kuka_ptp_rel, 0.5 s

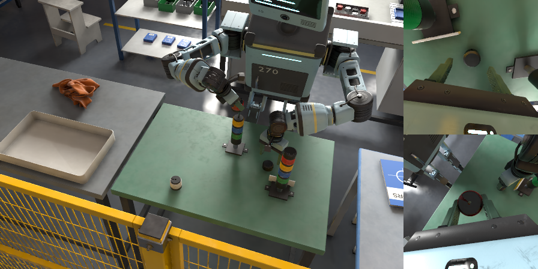R joints 106 39 -65 100 122 -100 113, 419 -128 1085, -41 41 -82, 71 71 0, 47. L joints 114 19 -105 95 -91 76 53, 479 51 878, 0 1 -100, -40 -92 -1, 78. Torso joints 435. Base. Camera 1543 65 2063, -67 -21 -72, -30 95 1

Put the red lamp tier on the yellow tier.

R: PTP_REL {A1 -3.54, A2 0.97, A3 -1.40, A4 3.23, A5 -2.79, A6 3.89, A7 0.45}
R: GRIP(34.8)
L: PTP_REL {A1 0.12, A2 0.05, A3 0.04, A4 0.14, A5 0.01, A6 0.05, A7 0.09}
